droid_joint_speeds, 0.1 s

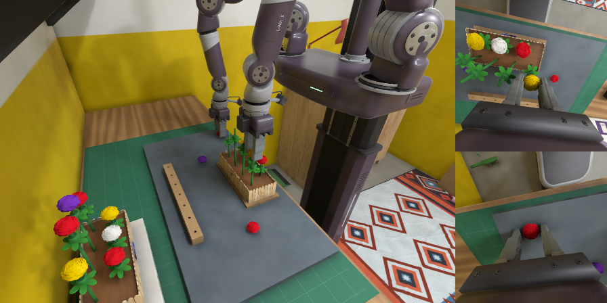R joints 31 46 53 93 -1 -13 -29, 271 -316 41, 1 0 -100, 2 100 0, 41. L joints -22 20 43 104 0 14 21, 343 73 193, -1 1 -100, 2 100 1, 32. Torso joints 884. Base. Camera 643 526 564, -36 -74 -57, -90 44 0

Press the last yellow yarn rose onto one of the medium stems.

[-0.08, 0.04, 0.01, -0.04, 0.29, -0.03, -0.20, 0.56, -0.01, 0.12, 0.04, -0.07, 0.00, -0.09, 0.01, 0.99, 0.000, 0.000, 0.000, 0.00]
